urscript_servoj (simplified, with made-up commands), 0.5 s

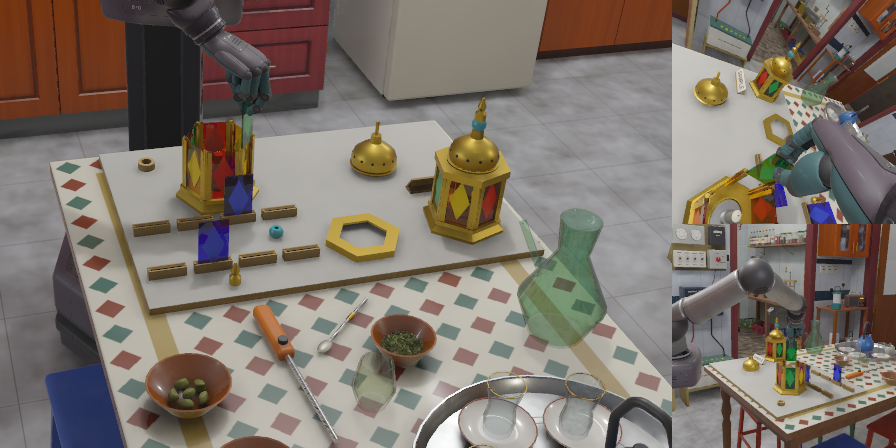R joints 36 61 71 96 -36 34 -38, 550 202 205, 2 8 -100, 32 94 8, 0, tips 15 39 124, 23 52 125, 6 52 125, -10 42 56, -22 41 51. Torso joints 686. Camera 2153 218 1039, -83 8 -55, 4 100 8
servoj([0.6233, 1.0714, 1.2420, 1.6680, -0.6295, 0.5924, -0.6547])
rq_move(255)
set_thumb([0.015, 0.039, 0.124])
set_index([0.023, 0.052, 0.125])
set_middle([0.006, 0.052, 0.125])
set_ring([-0.010, 0.042, 0.056])
set_little([-0.022, 0.041, 0.051])
set_torso([0.686])

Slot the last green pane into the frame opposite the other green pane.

servoj([0.6015, 1.1179, 1.1864, 1.6765, -0.6589, 0.5333, -0.6687])
rq_move(254)
set_thumb([0.016, 0.053, 0.119])
set_index([0.022, 0.045, 0.123])
set_middle([0.006, 0.046, 0.122])
set_little([-0.021, 0.041, 0.051])
